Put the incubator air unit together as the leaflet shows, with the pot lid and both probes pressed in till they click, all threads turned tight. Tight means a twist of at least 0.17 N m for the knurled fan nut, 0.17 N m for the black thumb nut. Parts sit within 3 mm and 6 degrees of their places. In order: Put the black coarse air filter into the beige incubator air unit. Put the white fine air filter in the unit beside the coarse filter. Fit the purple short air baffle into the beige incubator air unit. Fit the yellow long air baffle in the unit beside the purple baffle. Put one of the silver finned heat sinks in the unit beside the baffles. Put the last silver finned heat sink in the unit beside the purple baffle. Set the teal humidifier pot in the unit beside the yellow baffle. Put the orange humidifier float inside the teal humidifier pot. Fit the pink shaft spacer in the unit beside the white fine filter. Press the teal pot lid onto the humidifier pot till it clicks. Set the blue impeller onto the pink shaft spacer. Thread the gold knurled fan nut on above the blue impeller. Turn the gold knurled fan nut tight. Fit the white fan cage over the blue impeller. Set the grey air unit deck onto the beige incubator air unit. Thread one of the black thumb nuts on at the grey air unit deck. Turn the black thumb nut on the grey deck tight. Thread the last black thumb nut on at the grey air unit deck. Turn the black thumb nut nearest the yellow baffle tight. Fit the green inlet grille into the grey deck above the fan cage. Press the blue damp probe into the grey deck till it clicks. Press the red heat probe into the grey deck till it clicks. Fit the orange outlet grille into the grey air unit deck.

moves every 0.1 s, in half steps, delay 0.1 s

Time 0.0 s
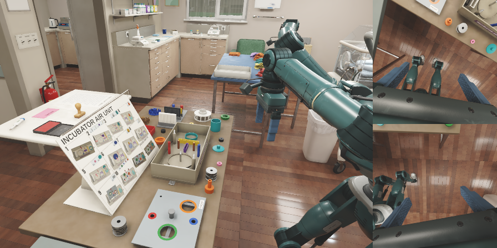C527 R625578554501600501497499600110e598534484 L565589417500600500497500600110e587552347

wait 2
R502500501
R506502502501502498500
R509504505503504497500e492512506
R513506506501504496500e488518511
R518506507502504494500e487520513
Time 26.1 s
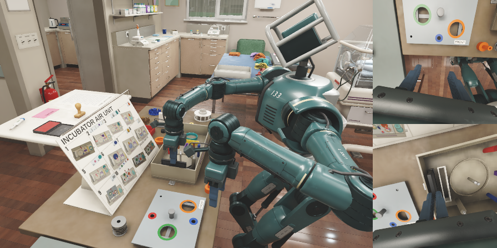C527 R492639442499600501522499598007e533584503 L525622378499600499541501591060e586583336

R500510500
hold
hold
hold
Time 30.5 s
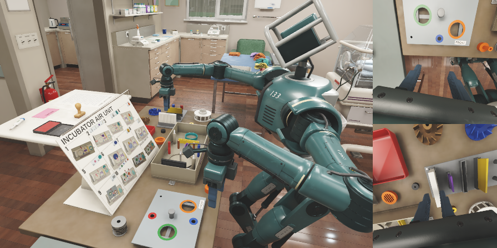C527 R478634556501600500522499598023e548582577 L525622378500600500541501591060e586584336

R502552501
R500544500
R503526500
hold
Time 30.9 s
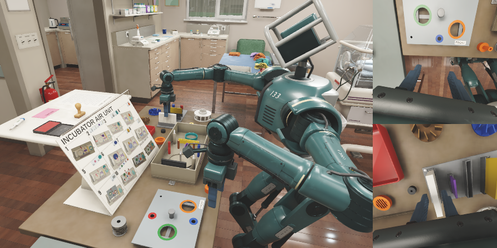C527 R478643556501600500522499598030e549586577 L525622378500600500541501591060e586584336

R500502500
hold
R500500500500500500478
hold
hold
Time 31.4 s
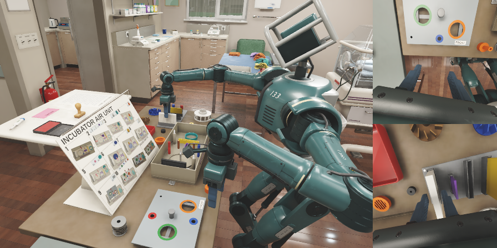C527 R478644556501600500522499598023e549587578 L525622378500600500541501591060e586584336

hold
hold
hold
R500496500
R500476500
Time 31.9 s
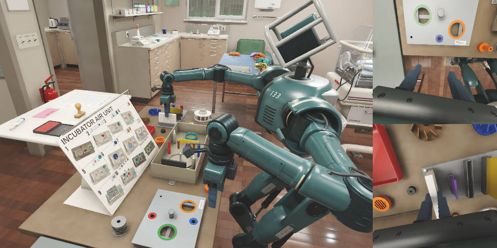C527 R478643556501600500522499598013e549587578 L525622378500600500541501591060e586584336

R500452497
R503430481
R506420458
R510424428e485464480
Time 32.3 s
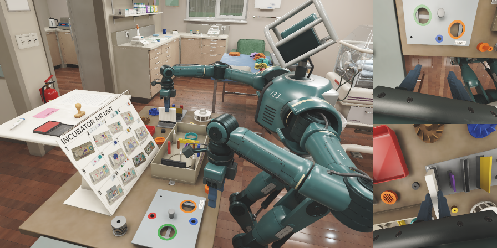C527 R479630552501600500522499598013e548581577 L525622378500600500541501591060e586584336

R515442403e477468471
R518458390e477474465
R519470383
R519480383
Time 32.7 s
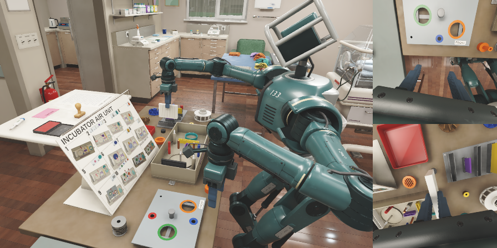C527 R482621530501600501522499598013e543576570 L525623378500600500541501591060e586584336

R520484379
R520492379
R518496378
R517502379e469490425
